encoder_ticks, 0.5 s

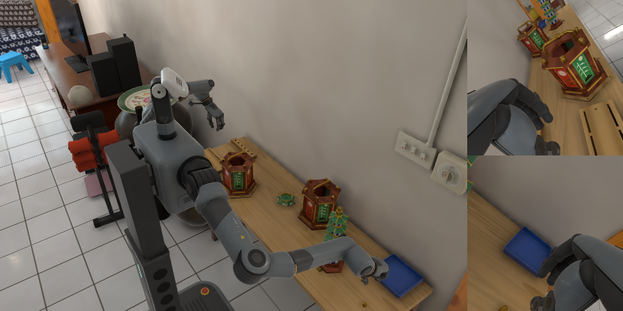R joints -10 69 -1 86 75 -39 -10, 497 -602 178, 4 -1 -100, 100 0 4, 27, tips 17 25 123, 25 69 124, 6 69 125, -13 40 67. L joints 48 79 -64 54 138 -75 -97, 517 540 225, 0 0 -100, -34 94 0, 27, tips 17 -25 123, 25 -68 125, 6 -68 125, -13 -40 67. Torso joints 778. Base. Camera -307 -1063 1345, 40 70 -59, 85 -53 -4
1937,2829,2035,3027,2903,1605,1940,27,17,25,123,25,69,124,6,69,125,-13,40,67,2595,2948,1323,2667,3613,1198,945,27,17,-25,123,25,-68,125,6,-68,125,-13,-40,67,778,0,0,2048

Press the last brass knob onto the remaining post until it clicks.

2024,2727,1955,2876,2909,1659,1818,27,17,26,123,26,68,124,6,69,125,-13,41,66,2595,2948,1323,2667,3613,1198,945,27,17,-24,123,25,-68,125,6,-69,125,-13,-40,67,778,0,0,2048
